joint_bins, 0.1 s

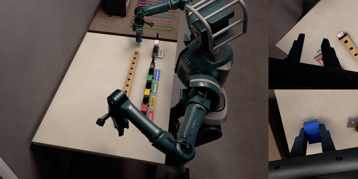R joints 112 74 -122 96 -85 79 8, 431 -438 904, -1 0 -100, -22 98 0, 25. L joints 107 80 -86 107 -81 108 -116, 380 410 1054, 1 0 -100, 58 -81 0, 35. Torso joints 368. Base. Camera 217 989 1995, 11 -65 -75, -98 -18 1

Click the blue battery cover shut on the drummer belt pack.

135 127 134 135 130 141 127 0 128 128 128 128 128 128 128 81 128 128 128 128
